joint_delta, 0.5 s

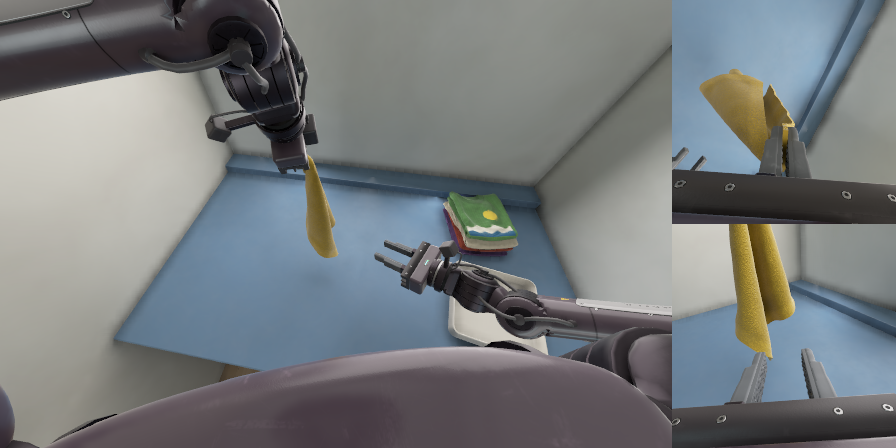R joints 82 94 -143 133 27 8 49, 386 -178 193, 70 66 -27, 68 -73 0, 36. L joints 121 21 -91 104 -84 5 85, 498 0 406, 44 -10 -89, 90 2 44, 3. Torso joints 787. Base. Camera 127 -14 689, 59 -9 -80, -16 -99 0

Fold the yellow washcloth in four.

L500500500500500500499501 B500500500
